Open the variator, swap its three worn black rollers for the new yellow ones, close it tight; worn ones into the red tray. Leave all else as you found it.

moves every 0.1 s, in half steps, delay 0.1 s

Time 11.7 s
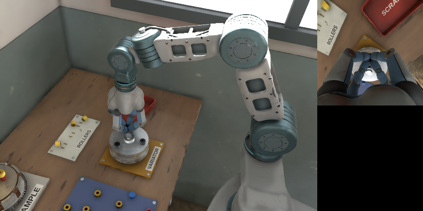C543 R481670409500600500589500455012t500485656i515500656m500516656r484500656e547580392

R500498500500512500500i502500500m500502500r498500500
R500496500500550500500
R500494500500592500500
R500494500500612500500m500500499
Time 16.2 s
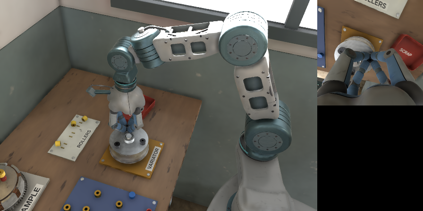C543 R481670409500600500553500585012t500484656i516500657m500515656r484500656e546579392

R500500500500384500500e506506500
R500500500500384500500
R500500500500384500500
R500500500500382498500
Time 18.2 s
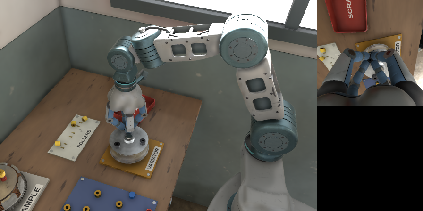C543 R481670409500600500537500407012t500485656i516500657m500515656r485500656e547580392

R500498500500384500500
R500498500500408500500
R500498500500454500500
hold
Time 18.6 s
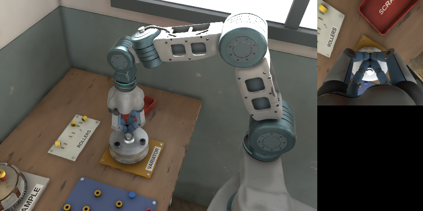C543 R481670409500600500589499455012t500485656i516500657m500515656r485500656e546580392

Rt500510495i482500490m500482490r517500491
R500500500500500502500t500508496i486500492m500486492r513500493
hold
hold
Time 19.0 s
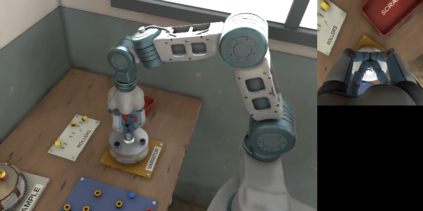C543 R481670409500600500589500455012t500484656i516500657m500516656r484500656e547580392

R500498500t500506497i489500494m500489495r510500495
R500498500500502500500t500502499i496500498m500496498r504500498
R500496500500504500500t500499500i501500500m500501500r499500500
R500494500500512500500t500497500i503500500m500503500r497500500
R500494500500548500500i502500500
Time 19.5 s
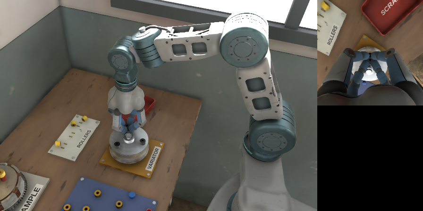C543 R481670409500600500589500454015t500483657i517500657m500517657r483500656e547580392

R500494500500590500500
R500496500500612498500i501500500e500506500
R500498500500616498500t500499500i502500500m500501500r499500500
R500498500500616500500t500499501m500502501r498500501
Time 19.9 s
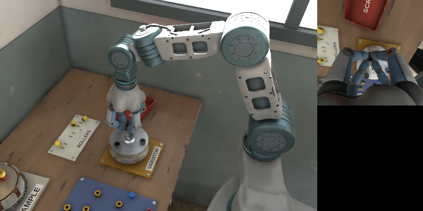C543 R481669409500600500553500415019t500481656i519500657m500519657r481500656e547580392

R498498500500616500500t500498501
R500500500500616500500i501500501
R502502500500616500500m500501500
R500500500500616500500
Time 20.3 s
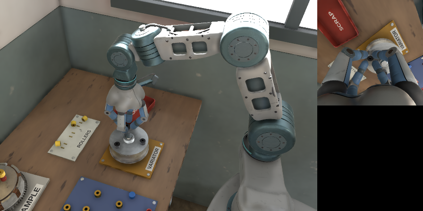C543 R481669409500600500463500407022t500479657i521500657m500520658r480500657e547579392

R500500500500616500500
R500500500500616500500e502504500
R500500500500616500500
R500500500500616500500
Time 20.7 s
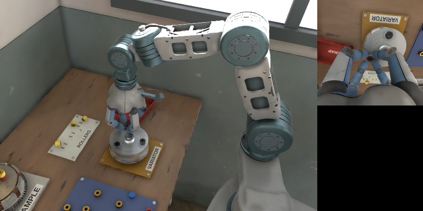C543 R481669409500600500406500466023t500479657i521500658m500521657r480500657e547579392

R498500498498614500500
R500500498498614500500
R502500502500616500500
R500500500500616500500e502502500
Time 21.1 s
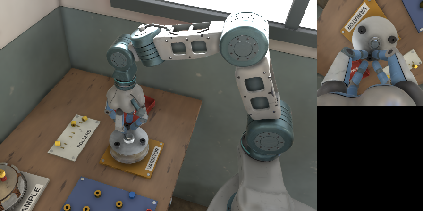C543 R481669409500600500411500546023t500479657i521500658m500521657r480500657e546579392

R500498500500616500500
R502498500500616500500
R500500500500616500500
R498502500500616500500
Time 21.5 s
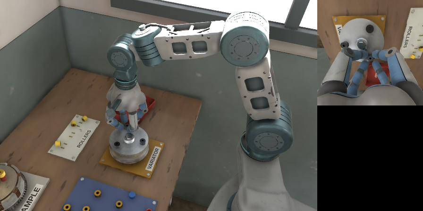C543 R481669409500600500474500597023t500479657i521500658m500521657r480500657e547579392

R500500500500616500500
R500500500500616500500e506504500
R500502500500616500500
R502504500500616500500
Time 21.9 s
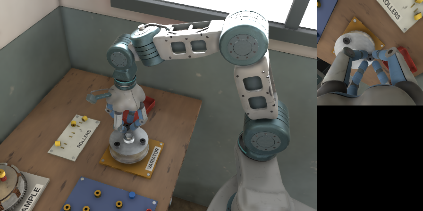C543 R481669409500600500554500584023t500479657i521500658m500521657r480500657e547579392

R500504500500616500500
R500504500500616500500
R500504500500608500500
R500504498500570500500r498500501
